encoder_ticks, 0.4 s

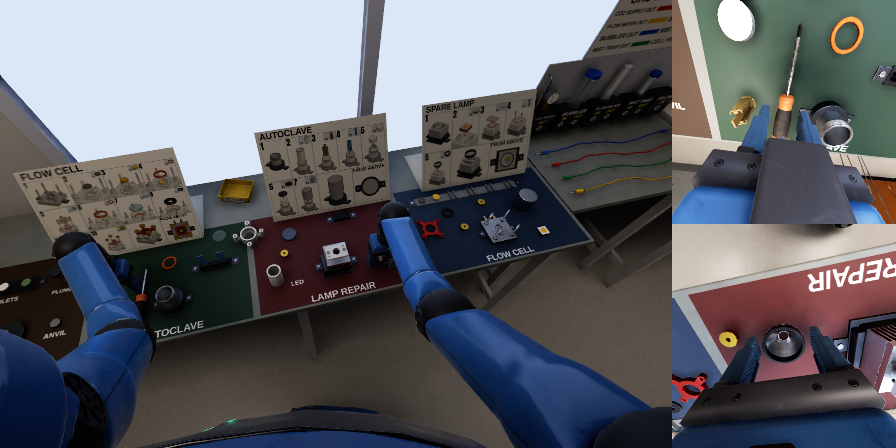R joints -11 31 45 0 -76 -6, 589 -114 31, 0 0 -100, -29 96 0, 70. L joints 47 28 59 0 -87 -33, 429 595 75, 0 0 -100, 25 -97 0, 41. Torso joints 845. Base. Camera 102 4 910, 57 3 -82, 6 -100 0
1920,2403,2557,2049,1187,1983,70,2587,2362,2719,2047,1064,1672,41,845,0,0,2048

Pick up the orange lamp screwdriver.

1920,2390,2605,2049,1152,1984,70,2587,2360,2694,2047,1090,1678,37,845,0,0,2048
